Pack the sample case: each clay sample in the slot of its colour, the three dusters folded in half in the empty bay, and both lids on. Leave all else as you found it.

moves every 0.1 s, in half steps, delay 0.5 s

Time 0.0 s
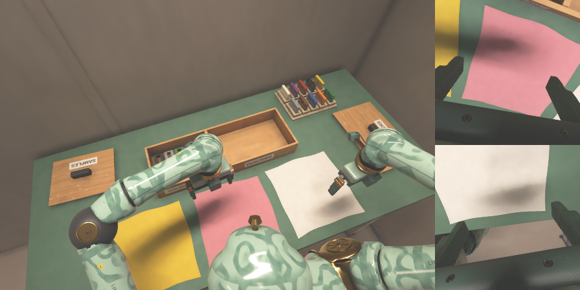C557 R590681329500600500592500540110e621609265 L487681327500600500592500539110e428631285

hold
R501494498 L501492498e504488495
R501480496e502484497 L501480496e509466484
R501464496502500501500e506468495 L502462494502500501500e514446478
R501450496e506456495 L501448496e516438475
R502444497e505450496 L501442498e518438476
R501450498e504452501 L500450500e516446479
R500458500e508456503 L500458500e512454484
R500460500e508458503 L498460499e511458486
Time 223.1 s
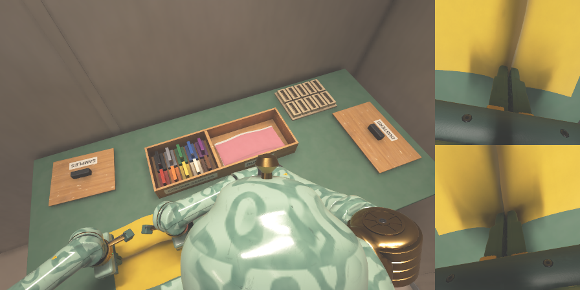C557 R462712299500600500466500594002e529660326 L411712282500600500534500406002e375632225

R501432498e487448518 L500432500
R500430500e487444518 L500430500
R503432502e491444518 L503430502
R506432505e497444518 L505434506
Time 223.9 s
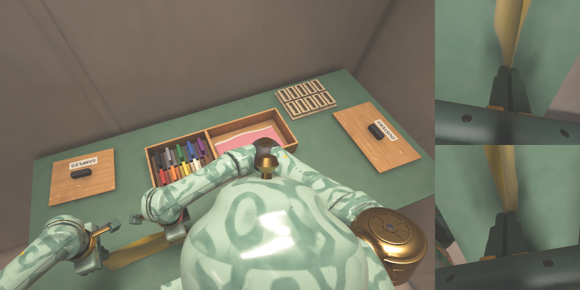C557 R462686299500600500466500594002e524643334 L411685282499600500534500406002e374623220

R545478546e550482527 L545478546
R549486549501502498500e556492525 L550486547501500498500
R549490549 L551490548
R549490549 L549490549
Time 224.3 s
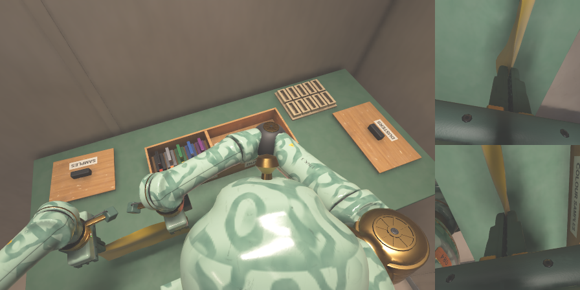C557 R465673303499600500466499594002e526632339 L414672285499600500534500406002e373620224

R550492550 L549490549
R550492550 L551492548
R549490549e559502511 L551492548
R547490547e557504507 L550490547
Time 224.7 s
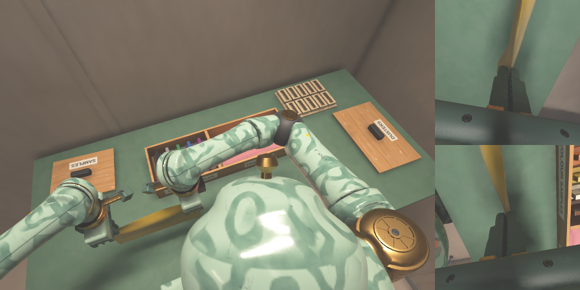C557 R475669313499600500466499594002e536628345 L424668295500600500534500406002e374621241

R545492546e554502505 L547490545
R542492544500502500500 L542492541
R539494539 L537494537
R533494532 L535494533
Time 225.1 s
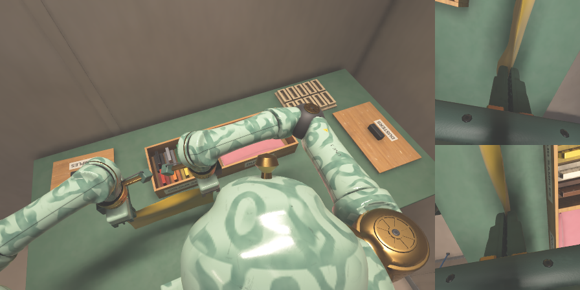C557 R485667323499600501466499594002e549627349 L434666305500600500534500406002e378620258

R529494529 L530494527
R525496524501500498500 L523494522
R518496519 L518496519
R513496512 L515496514
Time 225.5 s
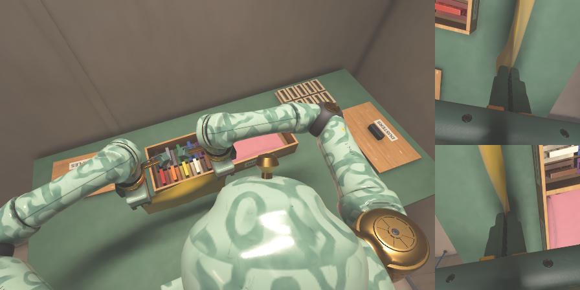C557 R494665333499600500467499594002e561627350 L444664315500600500533500406002e385619272

R507498508
hold
hold
L500500500
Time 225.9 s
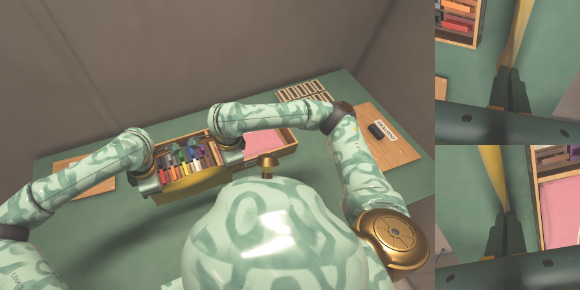C557 R500665339500600501467499594002e569627350 L450663321500600500534500406002e390617279

R501498498
hold
hold
hold
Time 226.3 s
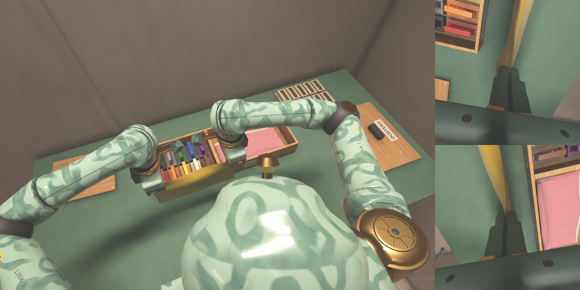C557 R501664341500600501467499594002e571627350 L451663322500600500534500406002e392617281

hold
hold
hold
hold
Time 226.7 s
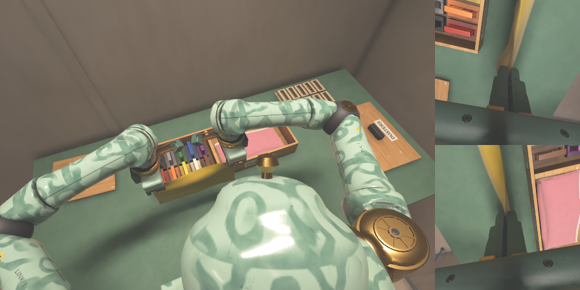C557 R501664341500600501467499594002e571626350 L451663322500600500534500406002e392617281

hold
hold
hold
B500498500
B500490500
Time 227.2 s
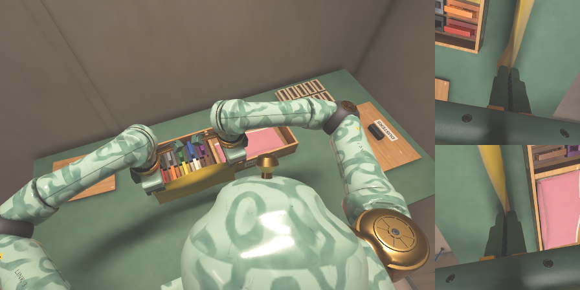C557 R501664341500600501467499594002e571626350 L451663322500600500533500406002e392617281

B500479500
B500468499
L507498500 B501460499
B501452499
B501447499
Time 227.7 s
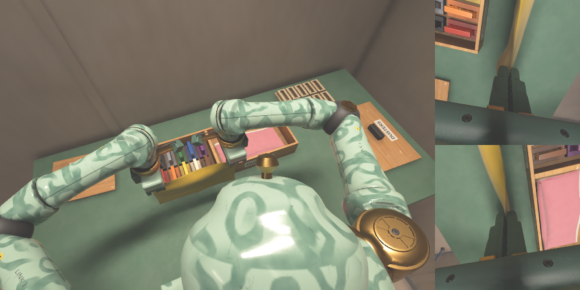C557 R501664341500600501467499594002e571626350 L451663322500600500533500406002e392617281

B500443499
B500441499
B501442499
B501446499
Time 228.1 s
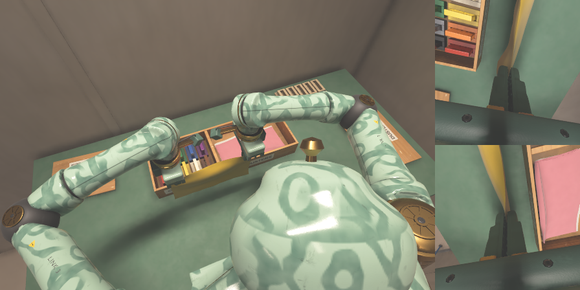C557 R515664346500600501467499594002e583626354 L465663328500600500533500406002e404617286

B501451499
B500457499
B500465499
B500476499
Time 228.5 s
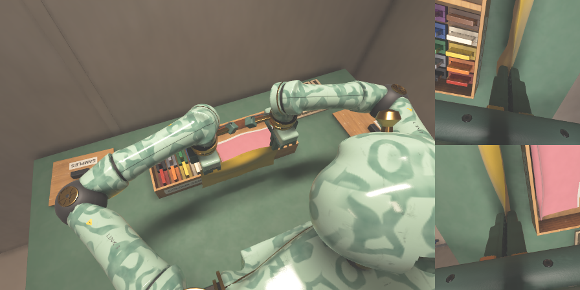C557 R538664355500600501468499595002e605626363 L488663336500600500533500406002e426617294

B500487500
hold
hold
hold
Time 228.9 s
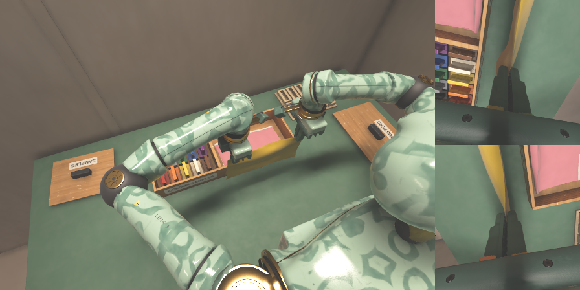C557 R557664362500600501468499595002e625626370 L507663344500600500533500406002e445617302

hold
hold
hold
hold
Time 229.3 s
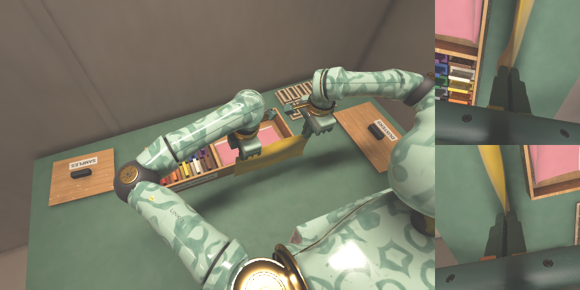C557 R562664363500600501468499595002e631626372 L511663345500600500533500406002e452617305

hold
hold
hold
hold
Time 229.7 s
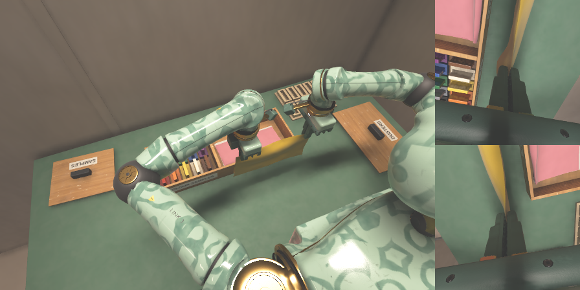C557 R562664363500600501468499595002e631626372 L511663345500600500533500405002e452617305

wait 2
R498500503 L497500508502500501500
R494500511 L495500516
R492498521502500501500 L491500526503500502500
R490498530503500502500 L489498532504500501500
R487500538506500502500 L487498538504500501500
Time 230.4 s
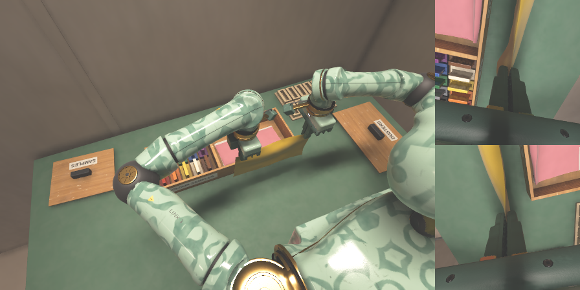C557 R562664363500600501468499595002e631626372 L511663345500600500533500406002e452617305

R484500545506500502500 L484500545506500502500
R481500553506500502500 L481502553508500503500
R480498557508500503500e478516499 L480500557508500503500
R477498560508500503500e474518498 L479500559508500503500
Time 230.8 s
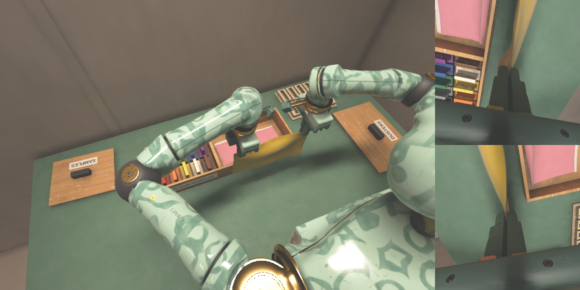C557 R560664367499600501468499595002e630627372 L510663349499600502533502405002e452617306

R477500560509500502500e472516497 L477500560508500503500
R477500560509500502500 L477500560509500502500
R477500560508500503500 L477500560509500502500
R479500562508500503500 L477500560508500503500
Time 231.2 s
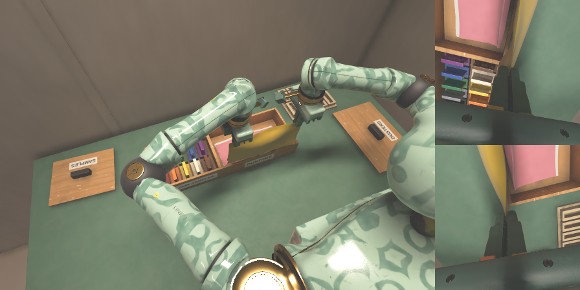C557 R556664377498600505468495595002e628628372 L506663360498600505533505406002e454619308

R479498562509500504500 L479500562508500503500
R479498559509500504500 L479500562509500504500
R479500559509500502500 L479502559510500503500
R480510557509500502500 L480510557509500502500
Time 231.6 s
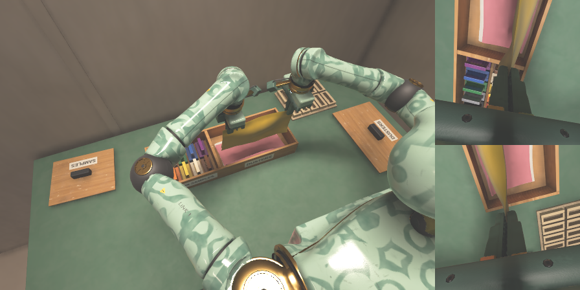C557 R552665390497600509468490594002e622631372 L501664373497599510532510406002e458621311

R479520554508500503500 L481522553508500503500
R485536541508500503500e471528489 L486538542
R490548527 L491550526506500502500
R495552514 L495550514
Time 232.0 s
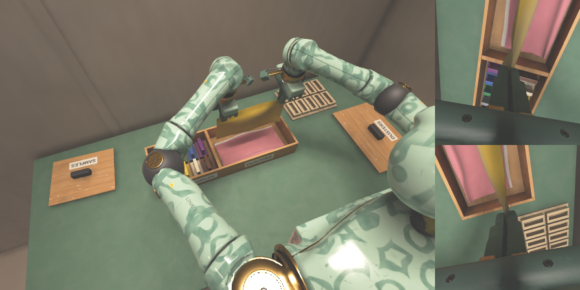C557 R547665403495599514468485594002e615633371 L497664386495599514532515407002e463622315

R496546505 L499546504
R499538502 L502538501
R500532500 L500532500
R498522499 L500522500
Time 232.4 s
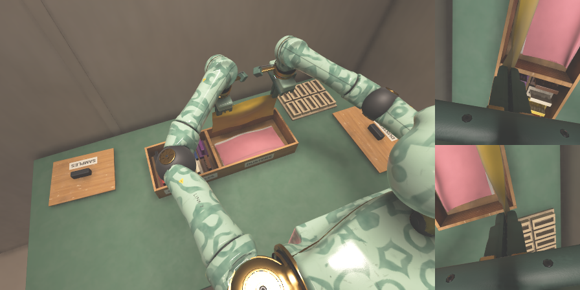C557 R543671413494598518468481593002e607635369 L493670396494598517532518407002e469626319

R500514497 L501516498
R501506498 L501506498
R503502500
hold
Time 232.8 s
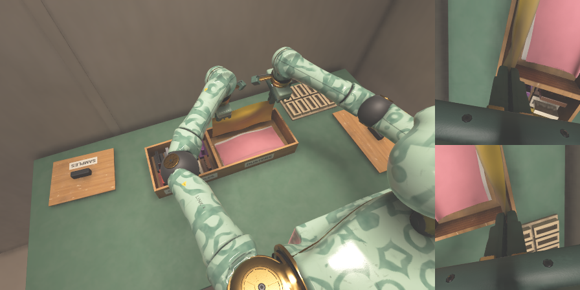C557 R543680415494598519468480593002e606641367 L492679397494598519532520407002e471631319

hold
hold
hold
hold
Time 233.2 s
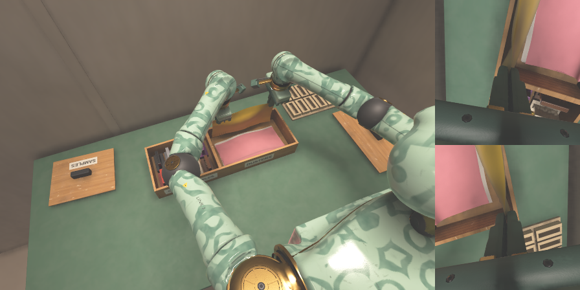C557 R543683414493598519468480593002e606643366 L492682397494598519532520407002e471634319

hold
hold
hold
hold
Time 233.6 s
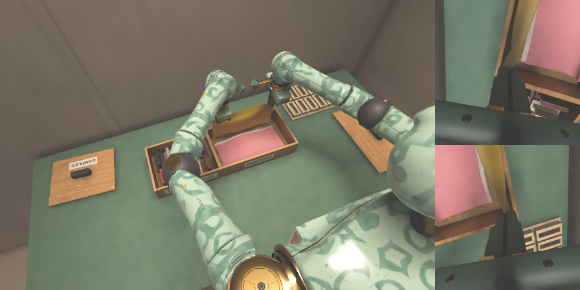C557 R543683414493598519468480593002e606643366 L492682397494598519532520407002e471633319

hold
hold
hold
hold
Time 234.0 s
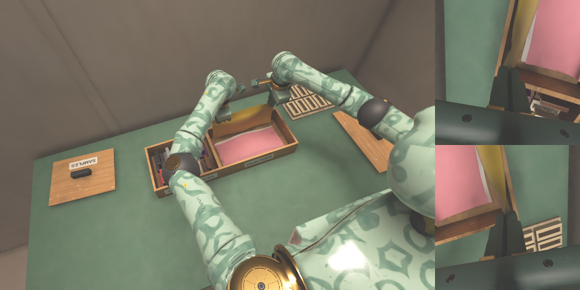C557 R543683414493598519468480593002e607643366 L492682397494598519532520407002e471633319

hold
hold
R501504496 L501504496500502500500
R503508490 L503510490
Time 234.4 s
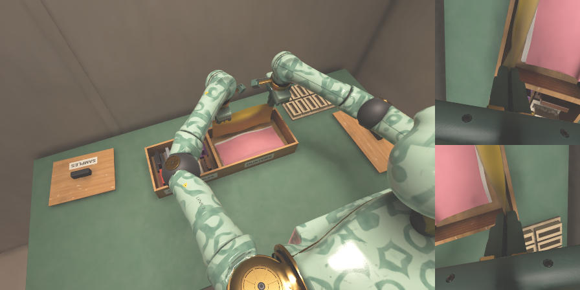C557 R543683414493598519468480593002e606643366 L492682397494598519532520407002e471633319

R504512485 L504514485
R505514484 L505514484
R504516481 L506516482497500500500
R506516479 L506516479
R507516478498500499500 L507516478
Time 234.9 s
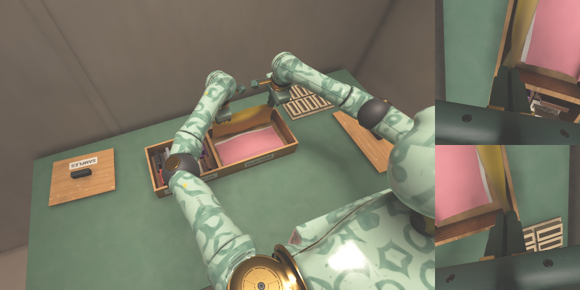C557 R543684414493598519468480593002e607643366 L492683397494598519531520407002e471634318

R507516478 L507514478
R507514478 L507514478498500499500
R508514479497500500500 L508514479
R510516477 L510514477498500499500
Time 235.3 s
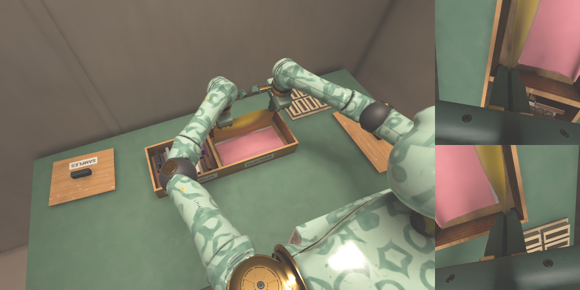C557 R544687410493598519468480593002e609646366 L494686393494598518531519407002e469636317

R507516478498500499500 L508514476496500499500
R507516478497500498500 L507514478
R507514478 L507516478497500498500
R508514479496500499500 L507516478497500498500
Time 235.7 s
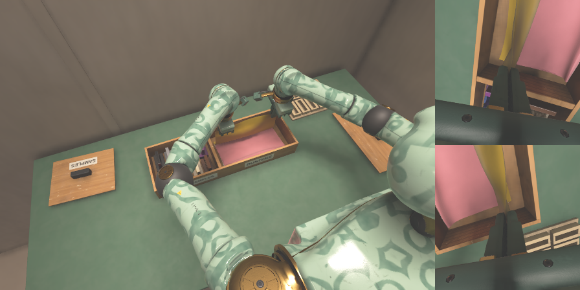C557 R545691406494598518468481593002e612649365 L495690389494598517531518407002e467638314

R508516479496500499500 L507516478496500499500
R507518478496500499500 L508516479
R507518478496500499500 L507516480496500499500
R507516480 L507516480
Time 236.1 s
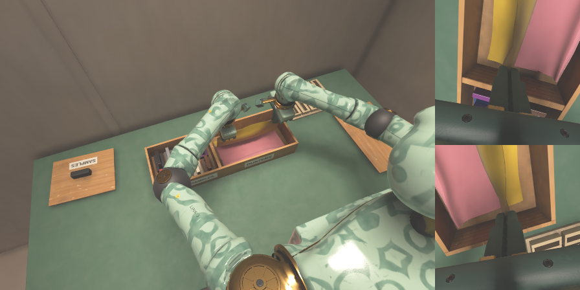C557 R547694401495599516468483593002e615652364 L497693384495599515531516406002e465640312

R506518482497500498500 L507518480497500498500
R506520482497500498500 L506520482497500498500
R505520484496500499500 L505522484496500499500
R506522485 L505522484
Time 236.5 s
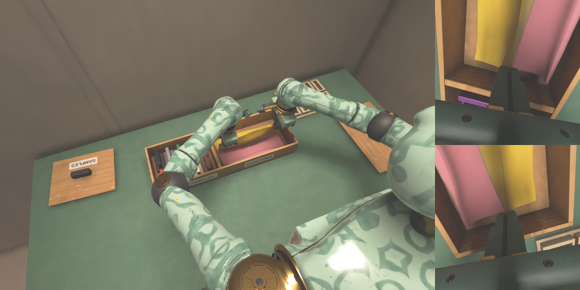C557 R548698397495599513468486594002e617654363 L498697380495599513531514406002e464642311

R506522485497500500500 L506522485498500499500
R505520486498500499500 L505520486498500499500
R503516490498500499500 L504516488498500499500
R503514490498500499500 L503514490497500500500
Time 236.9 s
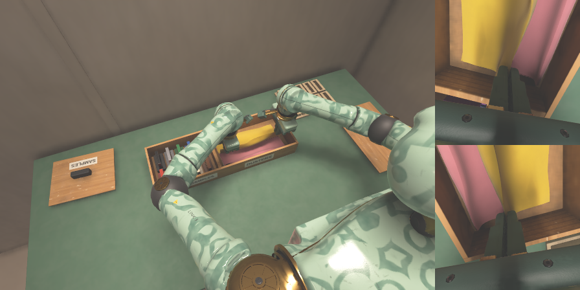C557 R550702393497599511468489594002e618656362 L499701376497599510532511406002e463644309

R502512491 L502512491
R502506494498500499500 L502506494498500499500
hold
L500498500
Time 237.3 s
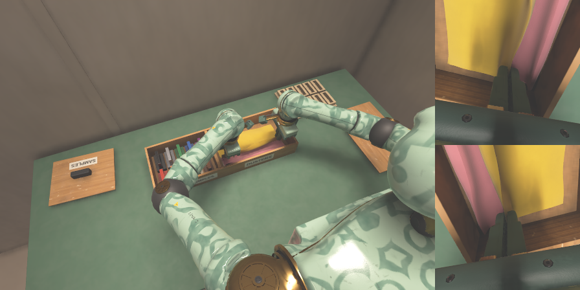C557 R551706391497600509468490594002e620659360 L500706373497600509532509406002e463646308

hold
hold
R500500500500500500516 L500498500500500500516
hold
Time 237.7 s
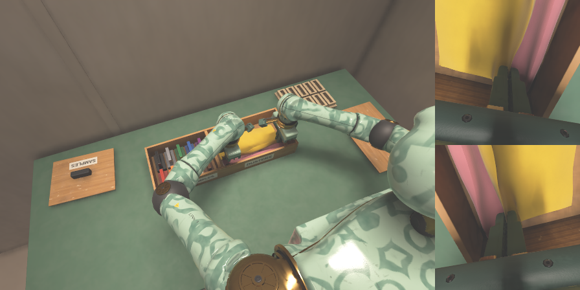C557 R551709389498600508468492594002e620660360 L501708372497600507532508406002e463648307

hold
L501500498
hold
hold
hold
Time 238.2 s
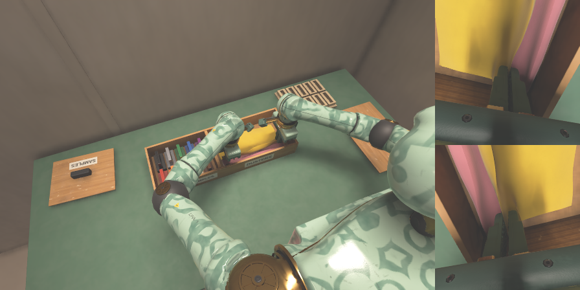C557 R551709389498600508468492594018e620660360 L501708372498600507532508406014e463648307

R501494496 L501494496
R503488492 L502488494
R503482492 L502482491e495500496
R503480492 L503480490
R503478492 L503480492
R502476494 L501476496
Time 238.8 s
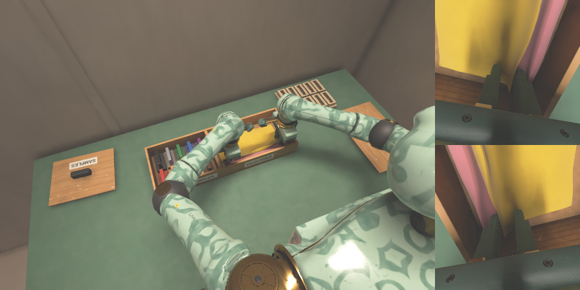C557 R551709389498600508468492594018e620660360 L501708372498600507532507405018e463648307

R502476494 L501476496
R501474496 L501474496
R501472496 L501476498
R501466498 L501478498
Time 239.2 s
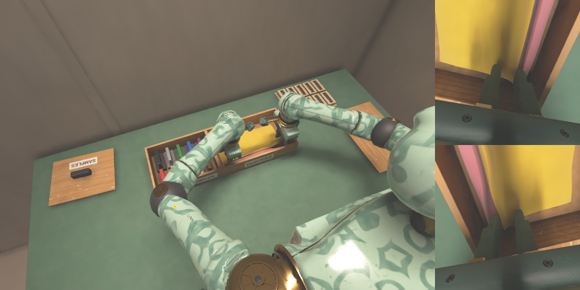C557 R552705388498600508468492594018e621659360 L501704370498600507532508405018e462647306

R501456498 L501472498
R503446500 L501464498
R516438502e515468516 L500458500
R535440503500498500500 L498452499
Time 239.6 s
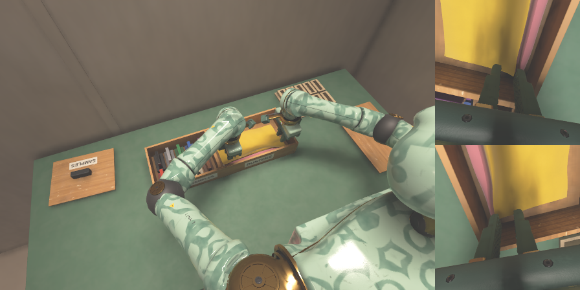C557 R552700387498600508468492594018e622656362 L501699370498600507532508406018e461645306

R556458505500486500500 L493452492
R572480507498474499500 L485454486
R580494507497466498500 L477464478498500499500
R581500508497464498532 L471474471497500500532
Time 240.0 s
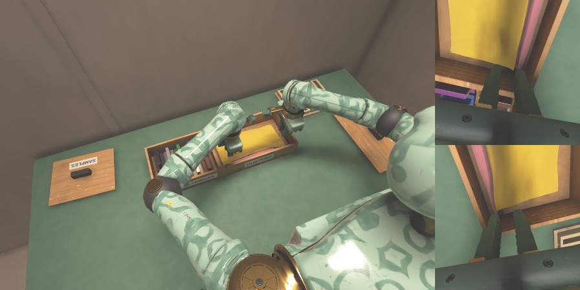C557 R552690387498600508468492594018e622651365 L501693369498600507532508405018e460641307

R581500508498462496500e566512479 L467482468497500500500
R581500508498462496500 L463488465
R581502508500462497500 L462492464497498498500
R581502505500464497500 L463492465
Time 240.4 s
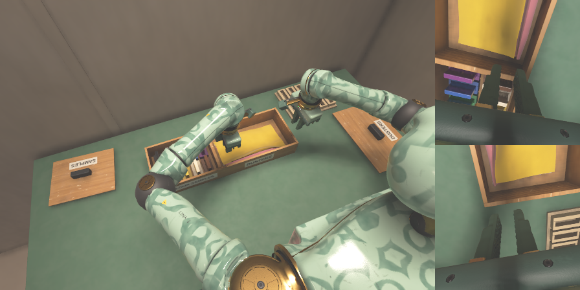C557 R565683388497600508456492589018e632646367 L499683368498600507532508405018e457635307

R582500507498464496500 L463492465497500500500
R581500508498462496500 L463492465
R581500508497462498500e551504468 L463492465497500500500
R580500507497462498500 L463492465
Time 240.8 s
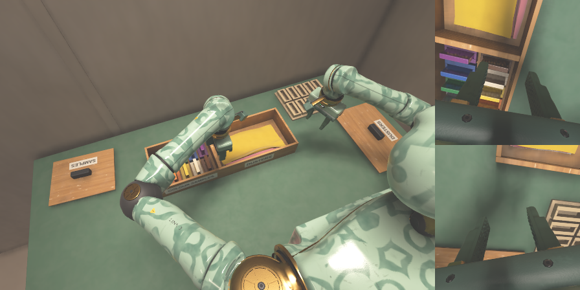C557 R582683390496600506433494574050e647648363 L492680361498600506532507405050e450632301

R581500508500464497500 L463492465497500498500
R581500508500464497500 L462492464
R582502507500462497500 L462492464
R581502508498462496500e535500466 L463492465497500500500
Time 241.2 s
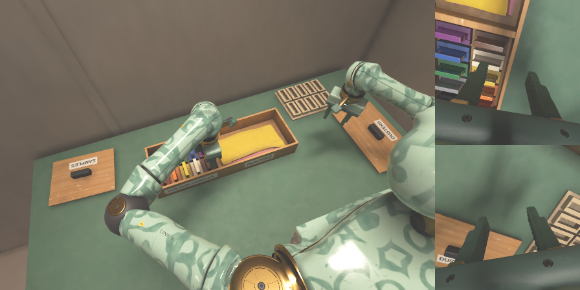C557 R599683392497600504415495553050e660648357 L484678354498600505532505405050e444630293

R581500508498462496500 L463492465
R581500508498464496500 L463492465
R582500507500464497500 L463492465498500499500
R581502508500462497500 L463492465
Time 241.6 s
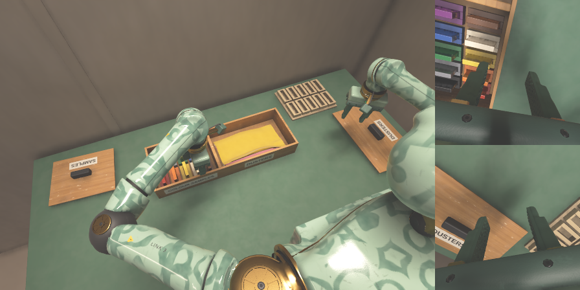C557 R616683394497600502404496528050e670648350 L476677346499600503532504405050e440629284

R580510507500462497500e518506473 L463492465497498500500
R572520507498464496500e509518474 L462494467497498500500
R554538505498472499500e497532478 L464494468
R530552503498480499500e486544482 L468494469498500499500
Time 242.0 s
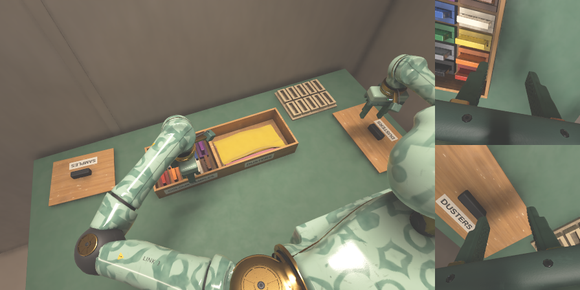C557 R634683396498600501400498501050e678647343 L468675339499600503532503405050e436627274

R513554500500490497500 L474494475
R503546500 L477494480
R499534502 L484496485
R498522499 L491498488
